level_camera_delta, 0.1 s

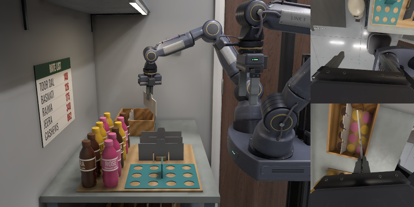R -36 312 1489, -5 99 16, 96 0 27, 2. L 258 174 825, 0 100 0, 5 0 100, 110. Base. Camera 510, 0 23 97, 100 2 0

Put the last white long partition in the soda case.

R482500540501521500498 B500500500
